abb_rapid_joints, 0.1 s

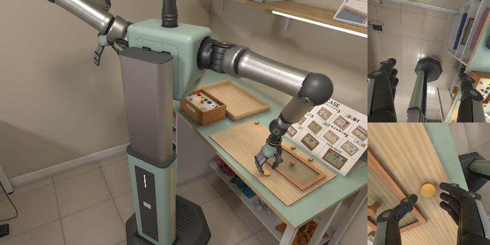R joints 79 109 -133 123 -40 -22 -35, 157 -481 55, 1 0 -100, -60 80 0, 46, tips 0 -33 145, 23 31 147, 0 31 147, -23 31 147. L joints 43 138 -52 135 -67 24 -101, 197 526 370, 1 0 -100, 90 -43 1, 126, tips 0 76 145, 23 -74 147, 0 -74 147, -23 -74 147. Torso joints 858. Base. Camera -831 -583 917, 72 41 -56, 51 -86 2
T_ROB_R: MoveAbsJ [78.9,109.0,-132.7,123.0,-39.8,-22.3,-35.3], vmax, fine, tool0;
T_ROB_R: g_MoveTo 46.3;
T_ROB_R: Set_thumb [0.0,-32.8,144.9];
T_ROB_R: Set_index [23.0,30.8,146.5];
T_ROB_R: Set_middle [0.0,31.2,146.6];
T_ROB_R: Set_ring [-23.0,30.5,146.6];
T_ROB_L: MoveAbsJ [43.4,137.7,-51.9,135.3,-66.8,24.0,-101.4], vmax, fine, tool0;
T_ROB_L: g_MoveTo 126.1;
T_ROB_L: Set_thumb [0.0,75.7,144.9];
T_ROB_L: Set_index [23.0,-74.1,146.5];
T_ROB_L: Set_middle [0.0,-74.1,146.5];
T_ROB_L: Set_ring [-23.0,-74.1,146.5];
Set_torso [858.1];
Set_base [0.0,0.0,0.0];

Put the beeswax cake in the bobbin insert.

T_ROB_R: MoveAbsJ [74.5,104.5,-133.6,120.5,-33.5,-21.7,-35.0], vmax, fine, tool0;
T_ROB_R: g_MoveTo 46.4;
T_ROB_R: Set_thumb [0.0,-32.9,144.8];
T_ROB_R: Set_index [23.0,30.2,146.5];
T_ROB_R: Set_middle [0.0,30.8,146.6];
T_ROB_R: Set_ring [-23.0,30.2,146.5];
Set_base [0.1,-0.2,0.0];
